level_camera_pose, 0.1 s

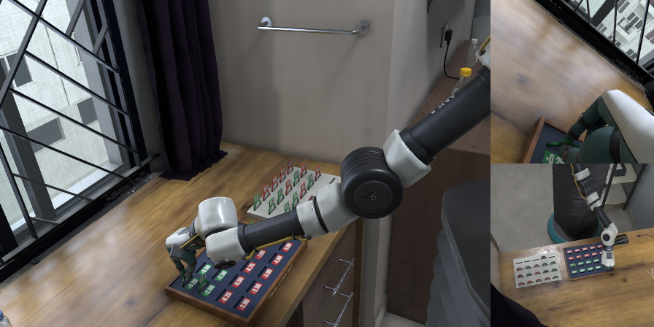R -206 727 797, -6 100 4, -79 -7 61, 0, tips 15 36 124, 17 51 125, 6 44 67, -10 42 59, -22 41 54. Base. Camera 1531, -4 50 87, 100 9 0
R449682449494600504421493561000t500500500i500500500m500500500r500500500l500500500 B500500500

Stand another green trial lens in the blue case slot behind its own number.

R449682449494600504421493561001t500496500i500504500
